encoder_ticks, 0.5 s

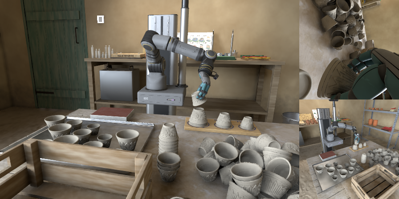R joints 7 55 77 105 76 -87 -105, 447 266 160, 18 -43 -88, 96 26 7, 48, tips 13 7 105, 17 69 105, 3 66 105. Torso joints 243. Base. Camera 1384 247 379, -95 -21 -25, -22 98 0
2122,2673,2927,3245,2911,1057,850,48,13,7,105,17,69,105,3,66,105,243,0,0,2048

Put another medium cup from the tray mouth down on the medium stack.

1791,2739,2733,3140,2699,1072,625,33,13,21,103,17,60,104,4,61,104,242,0,0,2048
